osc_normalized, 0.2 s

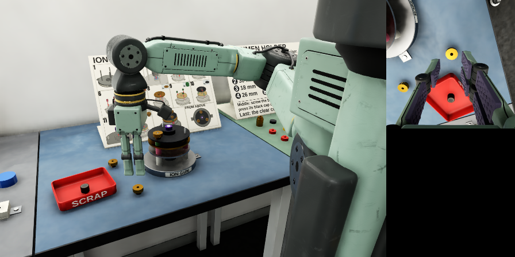R 556 231 84, 0 0 -100, -94 33 -1, 33. Base. Camera -15 299 418, 86 -31 -40, -34 -94 1

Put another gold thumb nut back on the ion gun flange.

[-0.006, 0.002, -0.123, -0.003, 0.001, 0.322, 0.45, 0.000, 0.000, 0.000]
